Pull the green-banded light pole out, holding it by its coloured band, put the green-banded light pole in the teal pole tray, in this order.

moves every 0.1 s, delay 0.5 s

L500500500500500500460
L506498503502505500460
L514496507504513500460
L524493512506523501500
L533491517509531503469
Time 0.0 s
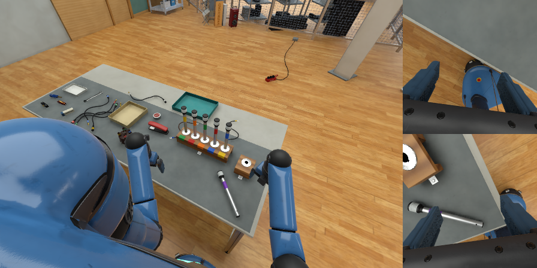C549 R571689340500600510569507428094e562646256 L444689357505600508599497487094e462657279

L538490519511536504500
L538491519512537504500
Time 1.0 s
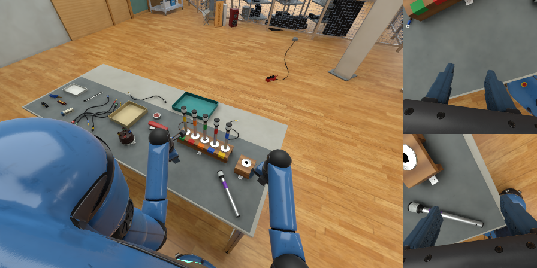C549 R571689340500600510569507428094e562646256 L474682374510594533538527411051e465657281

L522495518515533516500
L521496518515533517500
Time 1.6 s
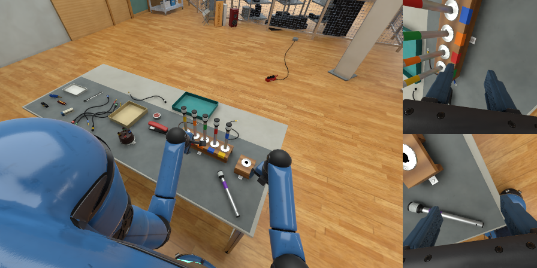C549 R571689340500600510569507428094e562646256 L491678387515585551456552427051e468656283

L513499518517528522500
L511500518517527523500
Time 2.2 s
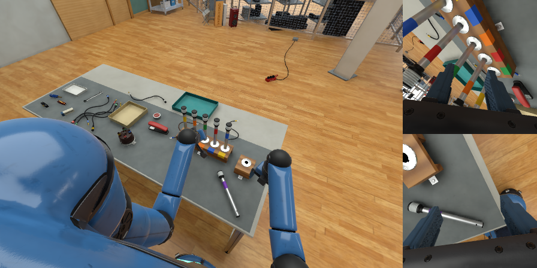C549 R570689340500600510569507428094e562646256 L502677400519571567405531494051e470655286

L503501508502503503500
hold
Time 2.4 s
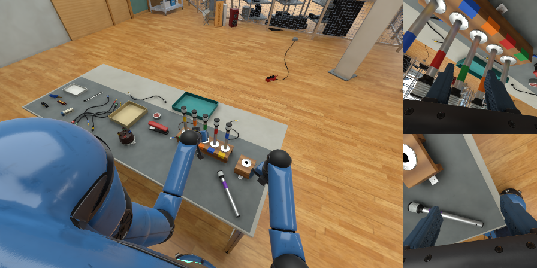C549 R571689340500600510569507428094e562646256 L504677404521567571402515515051e470655287

hold
hold
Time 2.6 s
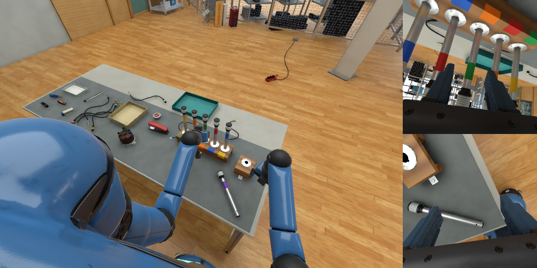C549 R571689340500600510569507428094e562646256 L505677406522564574403503525051e471655287

hold
L500500501
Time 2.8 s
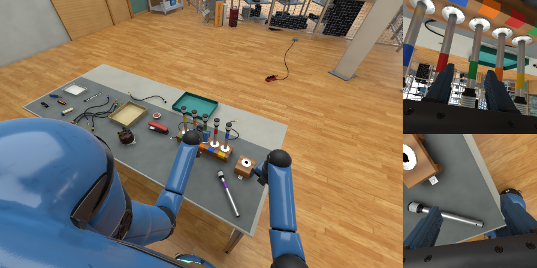C549 R570689340500600510569507428094e562646256 L506677408522563574404500528051e471655289

L500501507
L500502514501500500500
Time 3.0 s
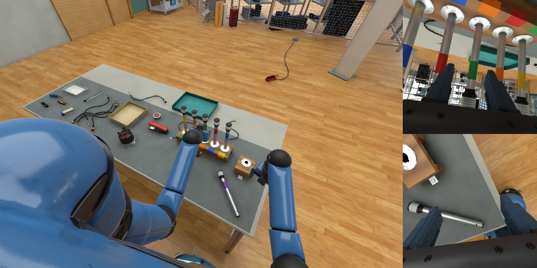C549 R571689340500600510569507428094e562646256 L506677408522563574404500528051e471655289

L502506522
L503509527
L503510524
L503510518
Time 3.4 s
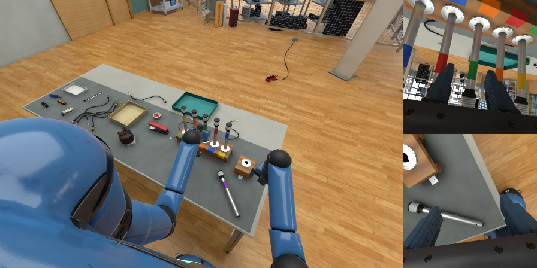C549 R571689340500600510569507428094e562646256 L506677409522563574404500528051e472654290

L502508511
L501504506
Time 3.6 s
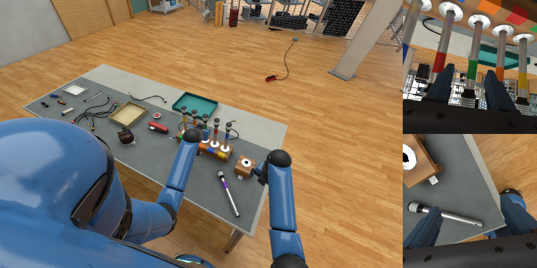C549 R571689340500600510569507428094e562646256 L506678413522563575404500528051e472653294

L500501503
L500500501
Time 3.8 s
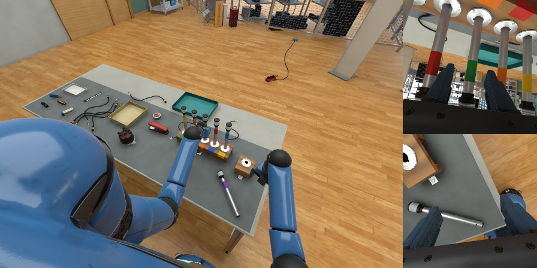C549 R571689340500600510569507428094e562646256 L507680419522562575404500528051e473651299

hold
hold
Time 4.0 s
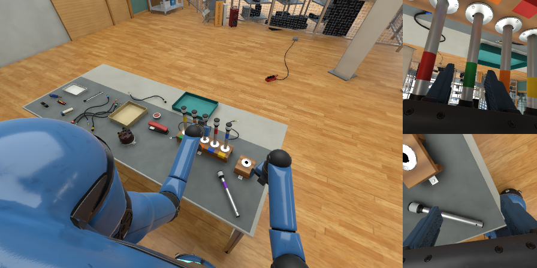C549 R570689340500600510569507428094e562646256 L508683422522563575404500528051e474650301

L500500500500501500460
L500499499500501500460
